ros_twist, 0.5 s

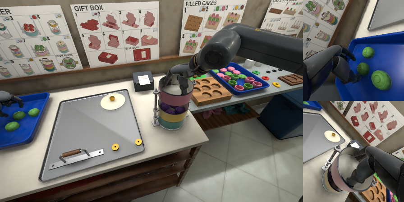R 519 -155 191, 2 1 -100, 91 41 2, 91, tips 18 -3 125, 29 106 123, 6 102 126, -13 40 67. L 632 603 55, 15 21 -97, -91 42 -5, 30, tips 17 -14 123, 26 -78 125, 6 -43 75, -13 -40 66. Base. Head -7 43. Camera 133 -10 511, 72 -9 -69, -12 -99 0

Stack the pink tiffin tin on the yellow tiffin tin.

right_twist: {linear: {x: -0.001, y: 0.000, z: -0.003}, angular: {x: 0.00, y: 0.00, z: 0.00}}
right_gripper: {position: 0.096}
right_thumb: {thumb_x: -0.001, thumb_y: -0.003, thumb_z: -0.001}
right_index: {index_x: 0.000, index_y: 0.000, index_z: 0.000}
right_middle: {middle_x: 0.000, middle_y: 0.000, middle_z: 0.000}
right_ring: {ring_x: 0.000, ring_y: 0.000, ring_z: 0.000}
left_twist: {linear: {x: 0.000, y: 0.000, z: 0.000}, angular: {x: 0.00, y: 0.00, z: 0.00}}
left_gripper: {position: 0.030}
left_thumb: {thumb_x: 0.000, thumb_y: 0.000, thumb_z: 0.000}
left_index: {index_x: 0.000, index_y: 0.000, index_z: 0.000}
left_middle: {middle_x: 0.000, middle_y: 0.000, middle_z: 0.000}
left_ring: {ring_x: 0.000, ring_y: 0.000, ring_z: 0.000}
cmd_vel: {linear: {x: 0.000, y: 0.000}, angular: {z: 0.000}}
head: {pan: 0.00, tilt: 0.00}
